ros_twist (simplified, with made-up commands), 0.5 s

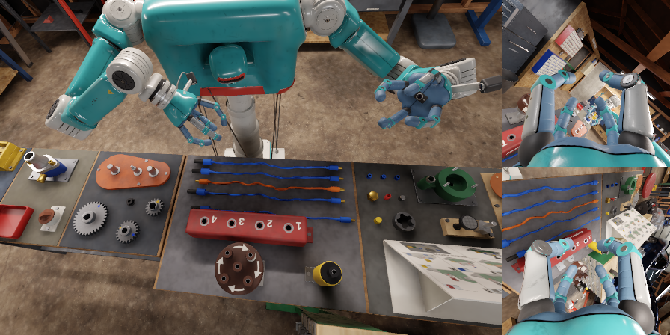R 367 -2 1156, 17 66 -73, 78 36 51, 50, tips 0 -34 123, 30 0 124, 0 30 124, -30 0 124. L 428 346 1302, 57 -77 28, -14 24 96, 50, tips 0 34 124, 30 0 124, 0 -29 124, -30 0 124. Base. Camera 708 143 1628, -45 -9 -89, -5 100 -8

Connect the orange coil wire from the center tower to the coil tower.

right_twist: {linear: {x: -0.018, y: 0.016, z: -0.123}, angular: {x: -0.53, y: -0.40, z: 0.49}}
right_gripper: {position: 0.041}
right_thumb: {thumb_x: 0.000, thumb_y: 0.002, thumb_z: 0.000}
right_index: {index_x: -0.001, index_y: 0.000, index_z: 0.000}
right_middle: {middle_x: 0.000, middle_y: -0.001, middle_z: 0.000}
right_ring: {ring_x: 0.001, ring_y: 0.000, ring_z: 0.000}
left_twist: {linear: {x: 0.107, y: -0.087, z: -0.155}, angular: {x: -0.79, y: 0.81, z: 0.15}}
left_gripper: {position: 0.041}
left_thumb: {thumb_x: 0.000, thumb_y: -0.003, thumb_z: 0.000}
left_index: {index_x: -0.001, index_y: 0.000, index_z: -0.001}
left_middle: {middle_x: 0.000, middle_y: 0.001, middle_z: 0.000}
left_ring: {ring_x: 0.001, ring_y: 0.000, ring_z: 0.000}
cmd_vel: {linear: {x: 0.000, y: 0.000}, angular: {z: 0.000}}
